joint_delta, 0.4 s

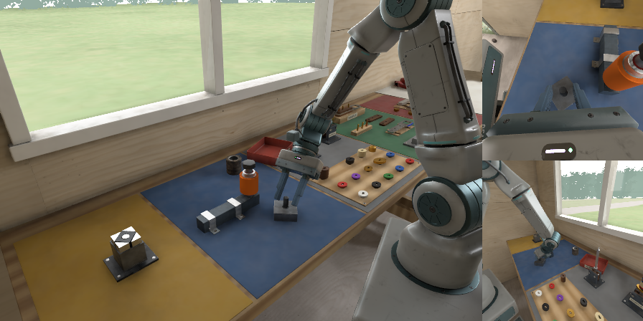R joints 32 21 10 131 -135 -54 -145, 407 -4 903, 3 66 -75, 100 -5 0, 40. Torso joints 471. Base. Camera 127 644 1381, 48 -74 -46, -84 -53 -2

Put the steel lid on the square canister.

R498504502502503508496460 B500500500
